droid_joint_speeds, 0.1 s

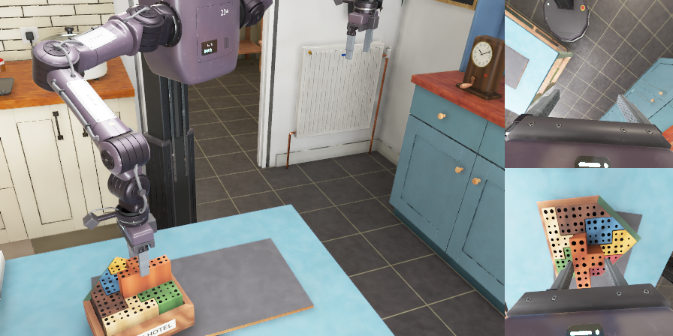R joints 67 82 -90 80 -67 1 17, 393 -552 164, 0 0 -100, -95 33 0, 57. L joints 153 42 -142 101 -81 40 131, 465 301 496, 0 0 -100, 0 100 0, 110. Torso joints 865. Camera 1060 -1015 869, -52 69 -50, 79 62 3

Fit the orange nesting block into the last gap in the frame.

[-0.17, -0.19, -0.19, -0.21, 0.36, 0.07, 0.01, 0.58, 0.01, 0.00, 0.00, 0.00, -0.01, 0.00, 0.00, 0.00, -0.001]
